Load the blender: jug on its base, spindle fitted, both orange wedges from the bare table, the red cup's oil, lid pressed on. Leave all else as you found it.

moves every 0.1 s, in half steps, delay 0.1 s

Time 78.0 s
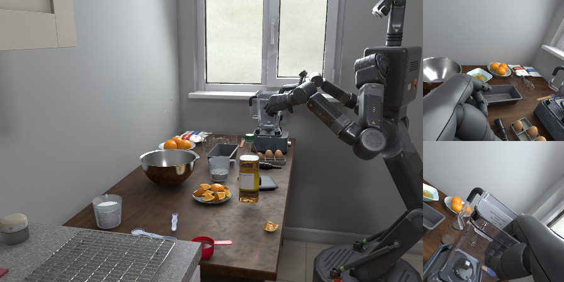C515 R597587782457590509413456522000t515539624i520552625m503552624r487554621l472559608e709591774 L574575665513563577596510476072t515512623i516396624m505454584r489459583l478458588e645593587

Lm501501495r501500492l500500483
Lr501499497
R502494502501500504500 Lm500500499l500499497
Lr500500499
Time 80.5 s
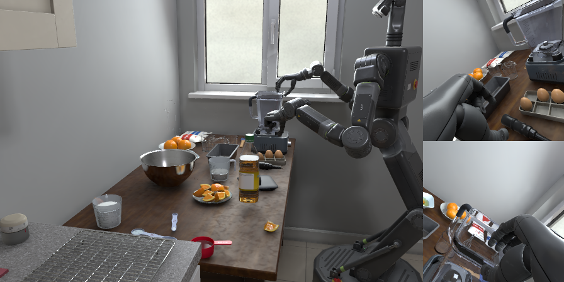C515 R597569782457590509413456522032t515523624i521570626m504570625r487571621l473573609e701584779 L574605687495592539554535424024t515481624i515428625m506456574r490460566l479461559e633591589

R521448506 L505540530482522525500t500501500i500496500m500500501
R551484511502500500500 L505538528482522525500r500500501l500500501
R580518517 L505538528482522525500
R594536518502500500500 L507538527484524525500t500502500e485504517
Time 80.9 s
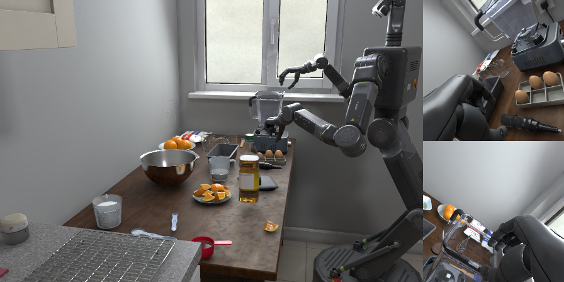C515 R607565784458590510413456522031t515523624i521570626m504570625r487571621l473572609e708583782 L574615692483595528534532412026t515481624i515425625m506456575r490460566l479461560e628591592

R598538517504500499500 L506536525484524525500
R596538516504502499500 L506536523482522525500
R596538518504502499500 L504538524482522525500
R596536518506502499500 L504538524484524523500
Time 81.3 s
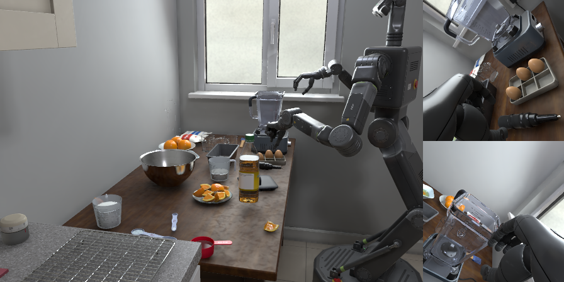C515 R626572788457590513413456521031t515523624i521570626m504570625r487571621l473572609e726587782 L574622697471594520515525404027t515482624i515424625m506456575r490460566l479461560e626592595

R596532516508502499500 L504536522484524523500
R596530516508504497500 L503536520482524523500
R594528518510504496500 L503536520482522523500
R588526517510504496500e607474459 L503536520484522523500
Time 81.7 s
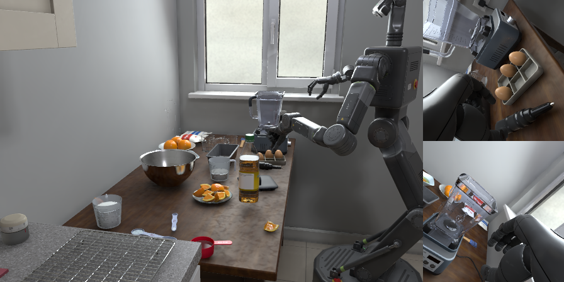C515 R649580792459589520413455520031t515523624i521570626m504570625r487571621l473572609e760583776 L575631702456589514491511401027t515482624i515424625m506456575r490460566l479461560e621592600

R582526514507504495500e591478454 L503532518487520520500
R565520511505504495500e570482459 L502526514489516516500
R542514507504502497500e545486470 L499518508492512512500
R521508504e524492484 L499510504
